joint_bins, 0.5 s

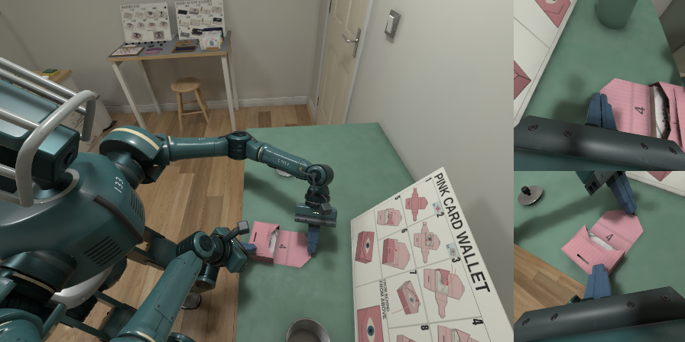R joints 109 19 -112 118 -119 44 66, 421 75 48, 41 50 -76, 77 -63 0, 0. L joints 74 33 -67 65 -72 77 -64, 585 124 22, 1 -65 -76, -100 0 -1, 0. Torso joints 267. Base. Camera 545 -242 680, -19 69 -70, 97 22 -6

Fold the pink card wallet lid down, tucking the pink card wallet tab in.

128 128 128 128 128 128 128 0 127 167 136 209 103 88 147 0 128 128 128 128
